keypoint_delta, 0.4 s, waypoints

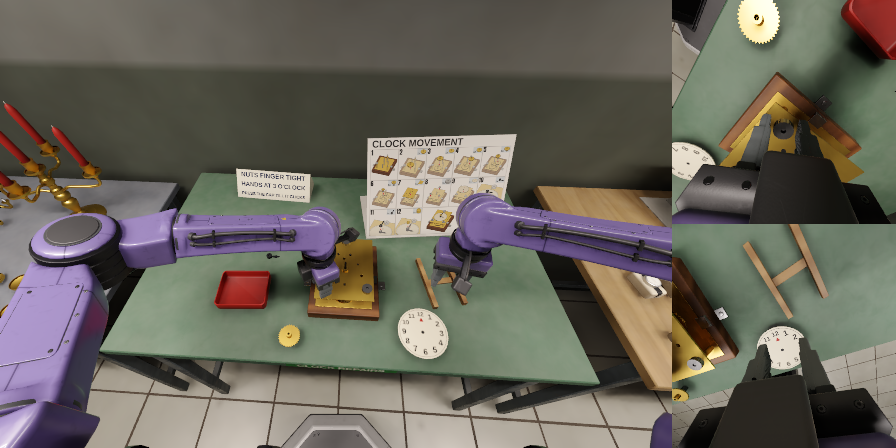R 245 551 296, 0 100 0, 97 0 -23, 38. L -35 604 313, 0 100 -1, -45 0 89, 33. Base. Head 0 50. Camera 698, 0 77 64, 100 0 0

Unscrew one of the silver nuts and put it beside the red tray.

R500500500 L500500500515499471485500530 B500500500
